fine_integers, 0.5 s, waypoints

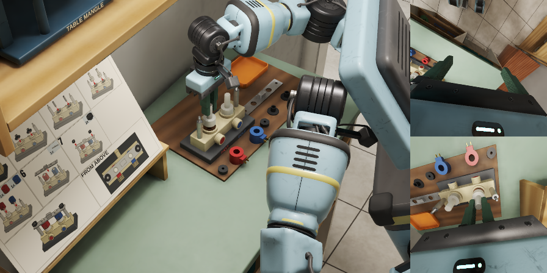R 594 -182 133, -1 1 -100, 40 92 0, 14. L 331 155 301, 0 0 -100, 0 100 0, 110. Base. Camera 320 846 1110, 19 -68 -71, -97 -26 -1
59446,-18231,13292,-6431,-30687,-70,1416,33101,15536,30055,-2,-31415,0,11000,0,0,0

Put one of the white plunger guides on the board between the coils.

54820,-18800,15087,-6446,-30724,59,1029,33096,15533,30058,-6,-31414,8,11000,-7,-17,0
